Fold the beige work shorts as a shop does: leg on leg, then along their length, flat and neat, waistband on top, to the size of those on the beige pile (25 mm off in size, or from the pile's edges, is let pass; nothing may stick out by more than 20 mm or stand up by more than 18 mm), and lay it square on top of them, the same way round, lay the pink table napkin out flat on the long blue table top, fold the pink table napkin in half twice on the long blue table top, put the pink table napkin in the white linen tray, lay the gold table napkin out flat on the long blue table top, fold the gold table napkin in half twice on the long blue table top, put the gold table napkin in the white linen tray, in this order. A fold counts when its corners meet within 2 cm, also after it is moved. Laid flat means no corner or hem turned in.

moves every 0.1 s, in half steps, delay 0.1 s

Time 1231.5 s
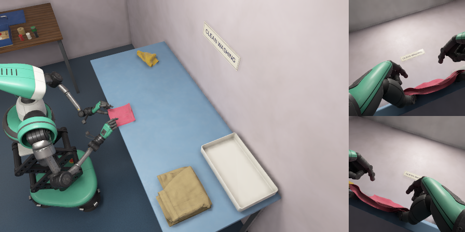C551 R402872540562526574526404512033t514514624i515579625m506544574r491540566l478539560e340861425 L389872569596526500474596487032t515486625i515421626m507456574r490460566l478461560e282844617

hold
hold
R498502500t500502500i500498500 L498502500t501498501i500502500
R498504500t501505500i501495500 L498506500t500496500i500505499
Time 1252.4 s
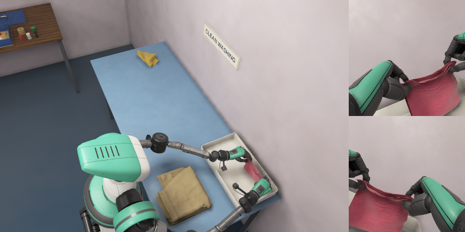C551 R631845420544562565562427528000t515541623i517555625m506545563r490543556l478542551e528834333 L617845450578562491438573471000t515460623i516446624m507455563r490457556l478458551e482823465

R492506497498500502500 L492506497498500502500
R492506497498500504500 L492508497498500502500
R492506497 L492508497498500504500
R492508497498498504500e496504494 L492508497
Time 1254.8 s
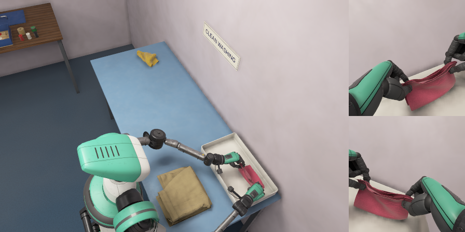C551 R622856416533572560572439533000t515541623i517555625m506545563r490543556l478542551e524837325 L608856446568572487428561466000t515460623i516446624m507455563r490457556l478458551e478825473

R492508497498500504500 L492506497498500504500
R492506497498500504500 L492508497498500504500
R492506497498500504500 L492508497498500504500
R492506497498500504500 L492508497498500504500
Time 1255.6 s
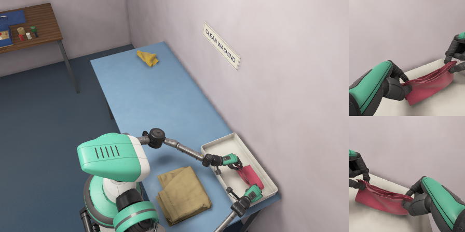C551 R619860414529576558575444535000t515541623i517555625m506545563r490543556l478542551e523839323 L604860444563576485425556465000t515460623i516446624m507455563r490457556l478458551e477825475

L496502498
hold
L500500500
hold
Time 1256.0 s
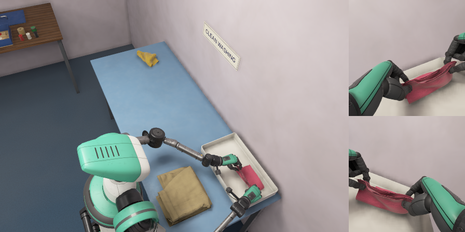C551 R618861414528577558576445535000t515541623i517555625m506545563r490543556l478542551e522839323 L604861444562577484424554465000t515460623i516446624m507455563r490457556l478458551e477825475

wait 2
R498500498
R496502498 L498500498
R496504498500500502500 L496504498
R494506496 L494506498
R494506496498500502500 L492506497
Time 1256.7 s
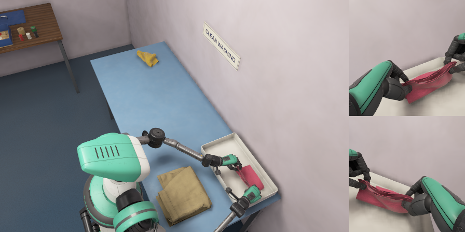C551 R617861414528577558576446535000t515541623i517555625m506545563r490543556l478542551e522839322 L603861444562577484424554465000t515460623i516446624m507455563r490457556l478458551e477825475

R492506497 L492506497498500502500
R492506497 L492508497
R492508497500500502500 L494508496
R494508496 L494508496
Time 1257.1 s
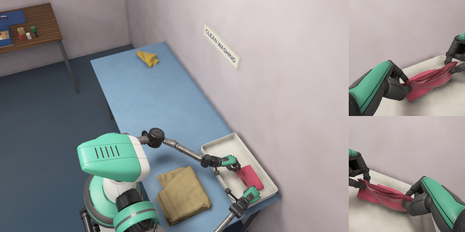C551 R616863413527577557577447536000t515541623i517555625m506545563r490543556l478542551e521840321 L602863443561577484423553464000t515460623i516446624m507455563r490457556l478458551e476826476

R494508496500500502500 L494508496498500502500
R492508497 L492508497
R492506497498500502500 L492506497
R492506497 L492506497500500502500
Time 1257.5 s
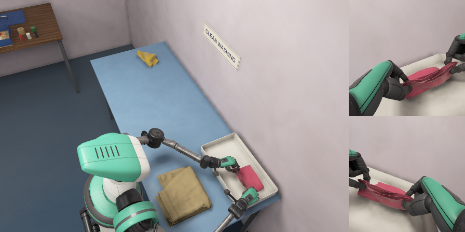C551 R614865412526578557577448536000t515541623i517555625m506545563r490543556l478542551e520841320 L600865442561578483423552464000t515460623i516446624m507455563r490457556l478458551e475827476

R492508497 L494508496
R492510497500500502500 L494508496
R494508496 L492508497
R492506497 L492508497498500502500
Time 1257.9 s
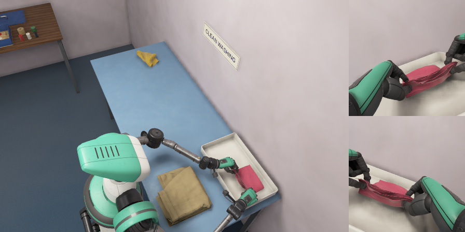C551 R613867412525578557578449536000t515541623i517555625m506545563r490543556l478542551e519841319 L599867442560578483422552464000t515460623i516446624m507455563r490457556l478458551e475828477

R492508497 L492508497
R492508497498500502500 L492508497
R494508496 L492508497
R494506496 L494506496
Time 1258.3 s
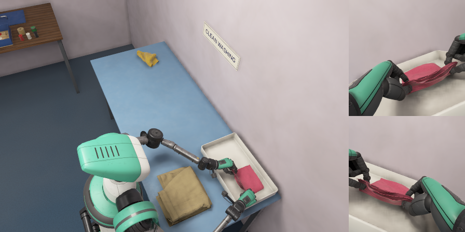C551 R611869411525579556578450536000t515541623i517555625m506545563r490543556l478542551e518842318 L597869441559579482422551463000t515460623i516446624m507455563r490457556l478458551e474829477

R494504498 L496504498
R496502498 L496502498500500502500
hold
L500500500
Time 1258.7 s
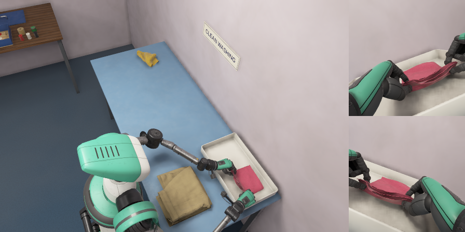C551 R610870410524579556579450536000t515541623i517555625m506545563r490543556l478542551e517843317 L596870441559579482422550464000t515460623i516446624m507455563r490457556l478458551e473830478

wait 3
Rt504531484 Lt504471486i505526486
Rt503524489i505475488m500500502r500499502l500500501 Lt503477490i504520490
Rt501508497i501491496m500500505r500499504l500499503 Lt502480492i503518492
Rt500496500i500502500m500498508r500498508l501497506 Lt502485495i502513495m500500502r500501502l500501501
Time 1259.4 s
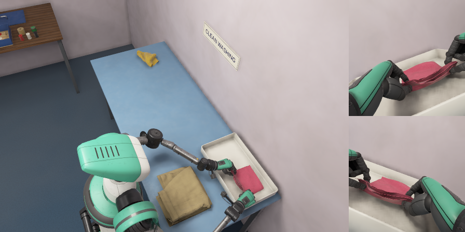C551 R610870410524579556579450536000t515541623i516555625m506545563r490542556l478542551e517843317 L596870441559579482421550464000t515460623i517446624m507455563r490457556l478458551e473830478

R498500500t500494501i500504501m500499509l501498507 L498500500t501496499i500503499m500500504r500502506l501501502
Rt500494501i499504501 Lt499504501i497497501m500503509r501503507l501502507
R500500500t500497501m500500502r500500502 Lt500505501i498496501m500501505r500501507l501502505
Ri500501500m500500502r500500502 Lt501505501i499496501l500501503
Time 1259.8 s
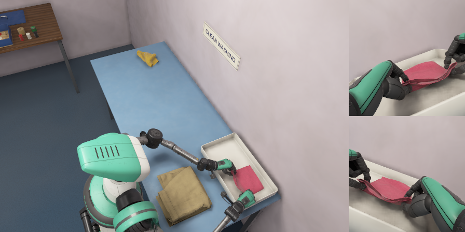C551 R610870410524579556579450536000t515535624i516558626m506543573r490540564l479539559e517843317 L596870440559579482421550464000t515461624i517445625m507456567r490460561l479460554e473830478

Rt500498500i500502500m500500501 Lt500504500i499497500m500500502r500499503l500500502
R498500500t500497500i500503500 Lt500505500i499496500m500500502r500500502l500500502
L498500498t500503500m500500502
Lt500502500i500497500m500500502l500500501
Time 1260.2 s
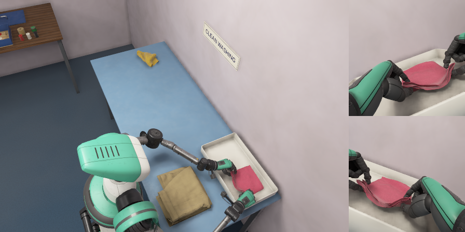C551 R610870410524579556579450536003t515534624i516560626m506543574r490540566l478539559e517843317 L596870441559579482421550464002t515466625i516441625m507457571r490460565l478461558e473830478

Li500499500m499500502
hold
Rt500499500i499502500 Lt500502500i499498500
Rt500497500i499503500 L500500500t500503500i499497500
hold
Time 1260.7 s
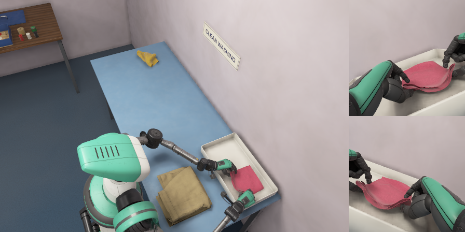C551 R610870410524579556579450536007t515531625i515562626m506543574r490540566l478539559e517843317 L596870440559579482421550464007t515469625i515437625m506457574r490460566l478461559e473830478

Li500498500
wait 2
Rt500499500i500502500 Lt500502500i499498500
L498500500
Li500498500
hold
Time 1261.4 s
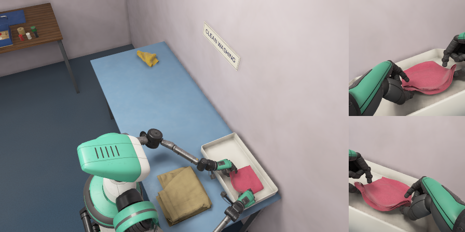C551 R610870410524579556579450536012t515528625i515565626m506543574r490540566l478539559e517843317 L596870440559579482421550464012t515473624i515435625m506456574r490460566l478461559e473830478

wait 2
R498500498
R496500498 L496498498
R494500496t501499500i500501500 L494498496
R492498495500500502500 L492498497
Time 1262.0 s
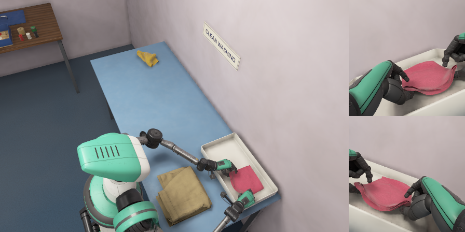C551 R609870410524579556579450536012t515528625i515566626m506543574r490540566l478539559e517843317 L595870440559579482421550464013t515473624i515434625m506456574r490460566l478461559e473830478

R490498495t500498500i500502500 L490498497t500501500i499498500
R490498495 L488498497498500502500
R490500495498500502500t500500499i500500499 L488498495i500499500
R490498495t500499500i500501500 L490496497t501502500i500499500
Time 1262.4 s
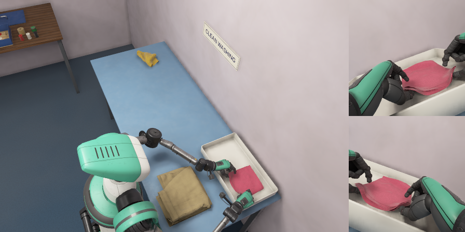C551 R608870409523579556579451536015t515526625i515567626m506543574r490540566l478539559e516843315 L593870440558579482421549463014t515473624i515433625m506456574r490460566l478461559e472831479

R490496493 L490496497500500502500i500499500e499492510
R490496493500500502500t500498500i500503500 L490496497t500502500i499498500
R492496493t500499500 L490494497498500502500t500501500
R492494495498500502500e499492490 L490494497i500499500
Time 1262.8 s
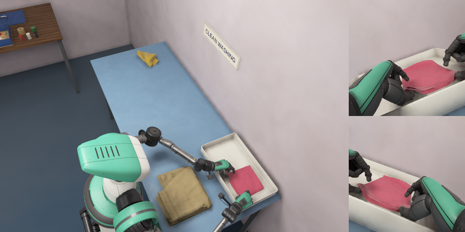C551 R605870407522580555580452537016t515525624i516569625m506543574r490540566l478539559e515843313 L591870439557580482421548463016t515475624i515431625m506456574r490460566l478461559e471830481

R492494495498500502500e499490490 L490492499498500502500
R492492495498500502500e499492490 L490492499
R492492495t500499500 L492490499500500502500
R494490496500500502500 L494490498500500502500
